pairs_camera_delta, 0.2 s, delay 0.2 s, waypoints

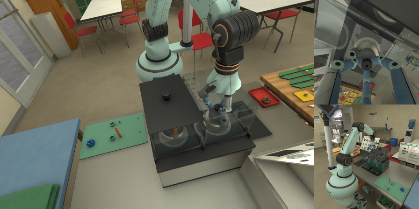R 211 7 529, 14 70 70, -13 -69 71, 28, tips 0 -21 147, 19 11 146, -20 11 147. Base. Camera 1418, -15 -70 -70

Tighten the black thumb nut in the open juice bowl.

position x=+0 y=+0 z=+0 grip=-20 thumb thumb_x=+0 thumb_y=+11 thumb_z=-3 index index_x=-11 index_y=-6 index_z=-4 middle middle_x=+8 middle_y=-5 middle_z=-5 | base forward=+0 left=+0 turn_left=+0.0
